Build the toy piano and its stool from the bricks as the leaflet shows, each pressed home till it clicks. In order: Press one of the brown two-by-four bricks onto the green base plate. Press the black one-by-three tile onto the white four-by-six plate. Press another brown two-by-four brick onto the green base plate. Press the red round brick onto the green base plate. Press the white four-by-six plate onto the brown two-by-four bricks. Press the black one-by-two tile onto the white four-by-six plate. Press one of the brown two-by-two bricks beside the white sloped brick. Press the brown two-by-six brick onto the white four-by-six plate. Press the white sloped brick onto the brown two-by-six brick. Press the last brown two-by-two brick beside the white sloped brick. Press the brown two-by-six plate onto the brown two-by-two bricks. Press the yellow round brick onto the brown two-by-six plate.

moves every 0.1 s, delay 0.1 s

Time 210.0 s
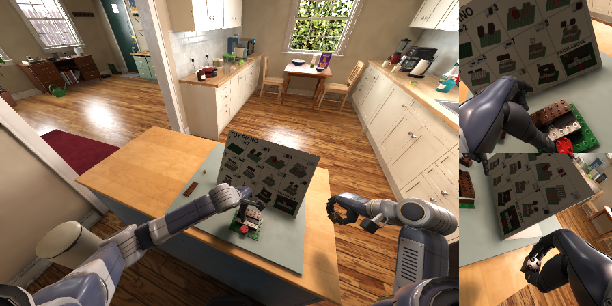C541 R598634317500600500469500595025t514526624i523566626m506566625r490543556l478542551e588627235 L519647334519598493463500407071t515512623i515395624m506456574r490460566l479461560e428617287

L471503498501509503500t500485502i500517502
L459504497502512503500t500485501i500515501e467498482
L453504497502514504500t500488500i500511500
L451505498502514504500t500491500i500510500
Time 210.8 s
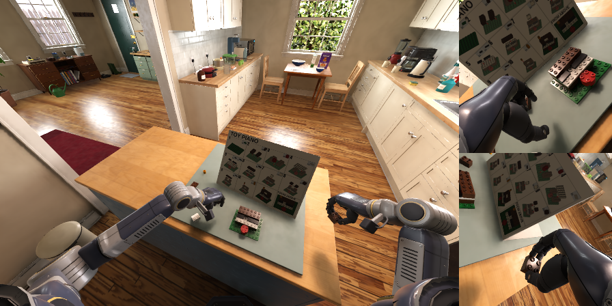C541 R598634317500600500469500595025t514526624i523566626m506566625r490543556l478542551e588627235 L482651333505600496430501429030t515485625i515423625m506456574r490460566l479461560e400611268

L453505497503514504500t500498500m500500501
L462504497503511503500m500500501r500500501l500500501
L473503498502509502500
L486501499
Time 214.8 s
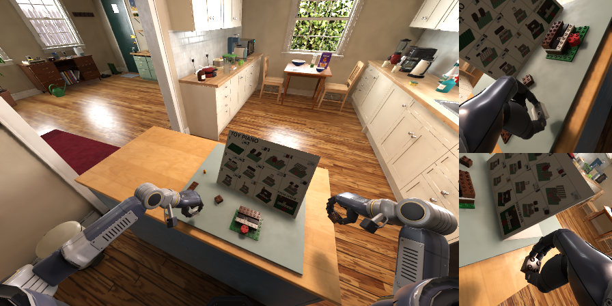C541 R598633318500600500469500595025t514526624i523566626m506566625r490543556l478542551e588627235 L464652332500600500418500443014t515474624i515433625m506456567r490460559l479460554e391605260

Lm500500497r500499498l500499498
hold
L500499499500499500500
L504499499500495500500m500499499r499499499l500499499
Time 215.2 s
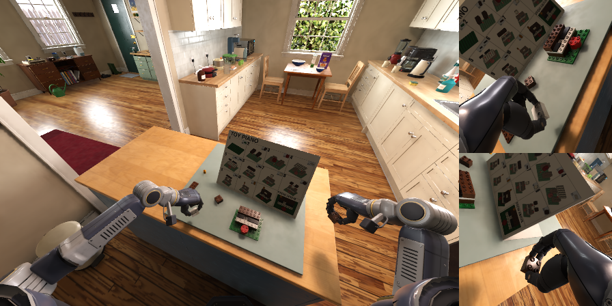C541 R598633318500600500469500595025t514526624i523566626m506566625r490543556l478542551e588627235 L464651332500600500418500443014t515474624i515433625m506456564r491459557l478459552e391605260

L509498500500490500500
L515497500500486500500
L518497499500482500500
L518497499501481500500
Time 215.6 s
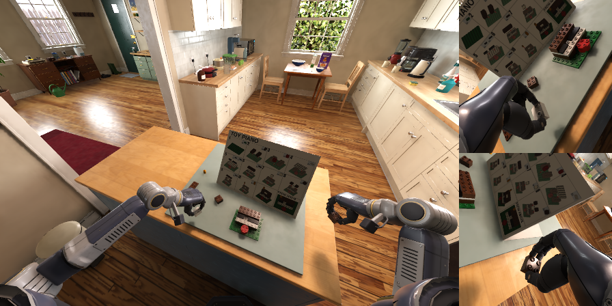C541 R598633318500600500469500595025t514526624i523566626m506566625r490543556l478542551e588627235 L469650332500600500429500429015t515474624i515433625m506455563r490458556l478458551e395610261

L518497500501481500500
L518497500500481500500e521515509
L519497500500481500500e522514511
L518497500500481500500e525514512
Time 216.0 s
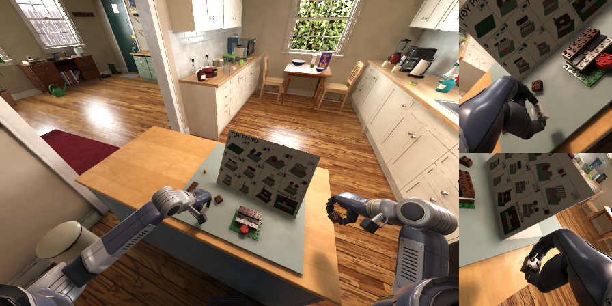C541 R598634318500600500469500595025t514526624i523566626m506566625r490543556l478542551e588627235 L476650333500600500449500414015t515474624i515433625m506455563r490458556l478458551e401616263

L518497499500481500500e526513512
L518497499501481500500e527510514
L518497500501481500500
L518497500500481500500
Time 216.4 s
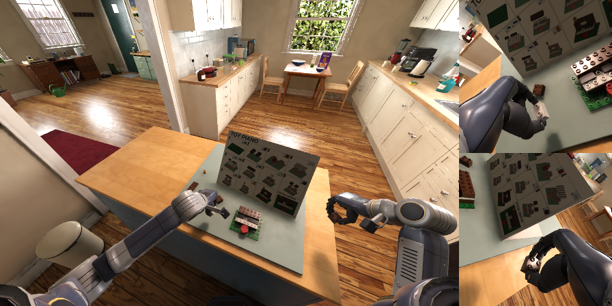C541 R598634318500600500469500595025t514526624i523566626m506566625r490543556l478542551e588627235 L485648333500600500480500402015t515474624i515433625m506455563r490458556l478458551e416622270

L518497499500481500500
L518497499500481501500
L518497500500481500500
L518497500501481500500
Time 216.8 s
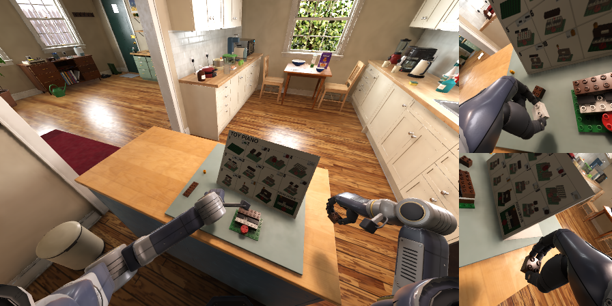C541 R598634318500600500469500595025t514526624i523566626m506566625r490543556l478542551e588627235 L492647333500600500506500400015t515474624i515433625m506455563r490458556l478458551e425623277

L517497500501481500500e529492522
L518496499500481500500
L518496500500481500500
L518497500500482500500
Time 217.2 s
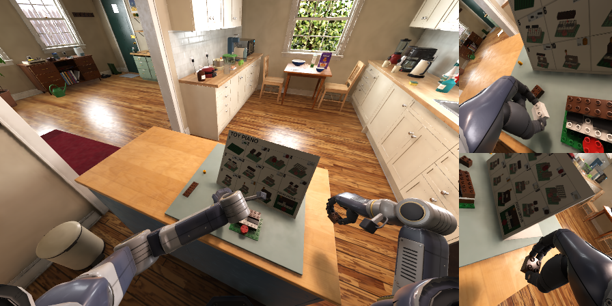C541 R598634317500600500469500595025t514526624i523566626m506566625r490543556l478542551e588627235 L500646333500600500535500406015t515474624i515433625m506455563r490458556l478458551e438620286

L517497499500482500500
L515497499500484500500e526487514
L515497499500486499500e515470529
L514498500500485499500e511452541
